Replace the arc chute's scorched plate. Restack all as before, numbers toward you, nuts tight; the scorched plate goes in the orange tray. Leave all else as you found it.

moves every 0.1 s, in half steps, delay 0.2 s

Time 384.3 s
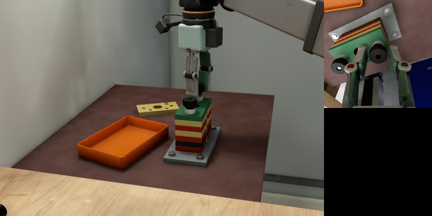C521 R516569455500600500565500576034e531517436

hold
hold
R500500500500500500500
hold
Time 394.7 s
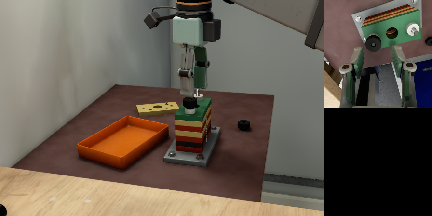C521 R512564439500600500556500583045e528513420

hold
R500506500
hold
hold
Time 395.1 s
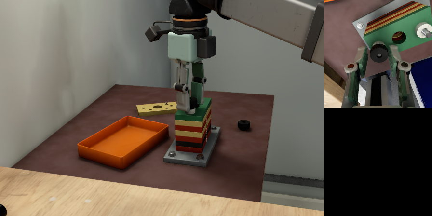C521 R511570437500600500564500577034e527518419

hold
hold
R498504499499468502500
R497504497499436502500
R497502497499398502500
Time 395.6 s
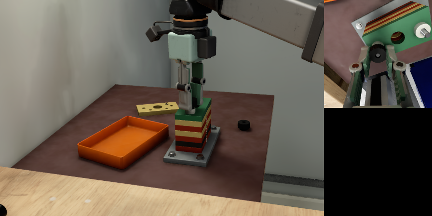C521 R511570438500600500564500577023e527518419

R497502497499372502500
R497502497499356502500
R498502496499350502500
R497502495500348500500
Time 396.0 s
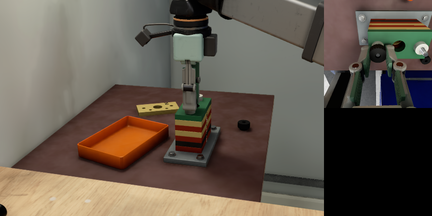C521 R511570438500600500525499597023e527518419

R497502495500348500500
R498502493498348499500
R498502493498348499500
R499502492498348499500
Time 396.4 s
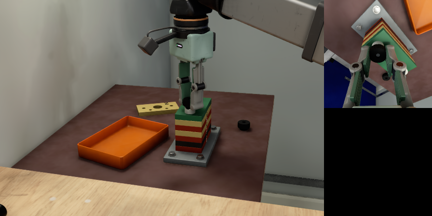C521 R511570439500600501437499578023e527518420

R499502492498348499500
R501502490498348499500
R501502490498348499500
R502502488498348499500
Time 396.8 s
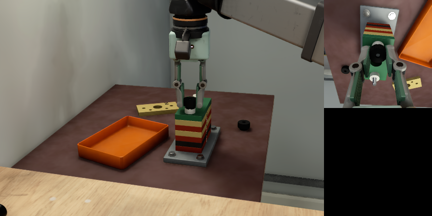C521 R510570439500600501400500505023e527518420

R503502490498348499500
R503502490498348499500
R503502490500348497500
R505502491500348497500
